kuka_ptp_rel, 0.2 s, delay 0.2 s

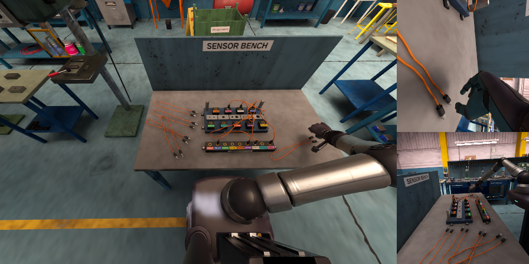R joints 80 66 26 70 -131 -24 27, 450 -580 55, 24 -57 -79, 92 39 0, 10, tips 15 29 124, 15 65 125, 6 43 74, -10 40 66, -21 39 59. Torso joints 751. Base. Head 0 57. Camera 11 150 763, 54 0 -84, 0 -100 0

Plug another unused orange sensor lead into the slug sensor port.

PTP_REL {A1 0.03, A2 0.05, A3 0.04, A4 0.05, A5 0.08, A6 0.06, A7 -0.15}
GRIP(10.2)
